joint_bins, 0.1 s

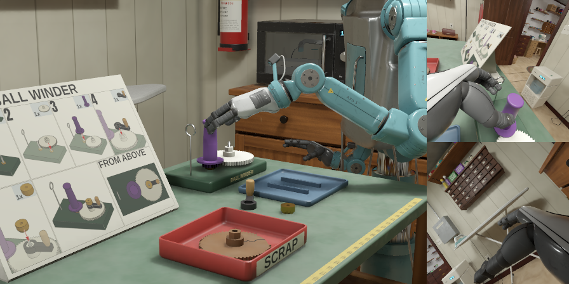R joints -23 18 -3 47 23 83 86, 220 -386 745, 89 46 5, 42 -86 29, 96, tips 15 -12 123, 21 106 124, 4 106 125. L joints 7 33 12 120 28 -60 75, 532 360 991, 60 -53 -60, -66 -75 0, 56, tips 15 -11 125, 21 -82 125, 4 -82 125. Torso joints 324. Base. Camera 612 1784 1270, -4 -97 -22, -100 5 0

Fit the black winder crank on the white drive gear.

128 128 128 128 128 128 128 255 128 128 128 128 128 128 128 128 128 127 146 130 118 146 124 112 149 128 128 128 128 128 128 128 128 128 128 128 128 128
